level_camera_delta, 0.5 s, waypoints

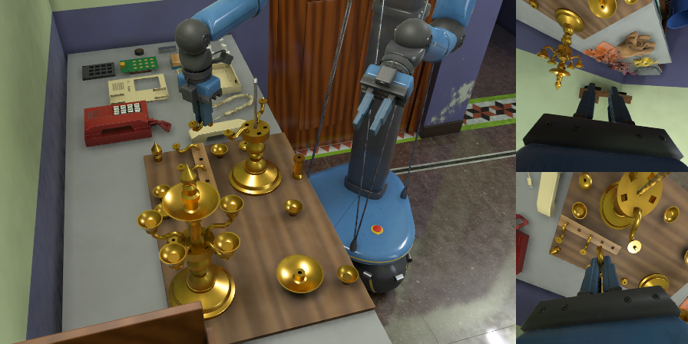R -131 714 1008, 4 100 5, 81 0 -59, 10. L 220 590 811, -48 50 -72, 83 0 -56, 26. Base. Camera 955, 0 66 75, 100 0 0

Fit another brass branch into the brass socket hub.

R575452453498422500490 L500500501 B500500500
